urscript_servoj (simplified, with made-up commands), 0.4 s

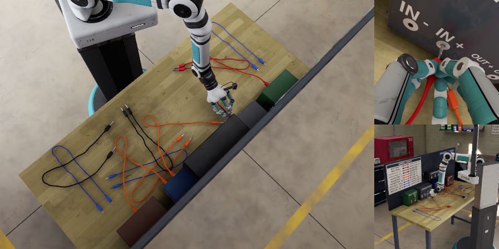R joints -53 75 99 36 -48 104, 511 417 56, 75 28 -60, 15 -96 -25, 7, tips 0 -8 144, 5 0 142, 9 9 146, -1 13 145, -11 -10 146. Torso joints 932. Base. Camera 868 15 1351, -27 15 -95, 37 93 4
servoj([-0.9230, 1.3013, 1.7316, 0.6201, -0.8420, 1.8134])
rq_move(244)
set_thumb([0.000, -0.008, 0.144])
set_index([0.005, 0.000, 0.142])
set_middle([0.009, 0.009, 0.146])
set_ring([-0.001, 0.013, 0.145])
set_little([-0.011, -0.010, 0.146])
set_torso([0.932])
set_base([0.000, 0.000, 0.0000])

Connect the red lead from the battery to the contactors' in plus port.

servoj([-0.9184, 1.3042, 1.7201, 0.6197, -0.8349, 1.8077])
rq_move(255)
set_thumb([0.000, 0.003, 0.137])
set_index([-0.009, 0.003, 0.132])
set_middle([-0.006, -0.008, 0.131])
set_ring([0.006, -0.008, 0.131])
set_little([0.009, 0.004, 0.131])
set_base([0.000, 0.000, 0.0001])
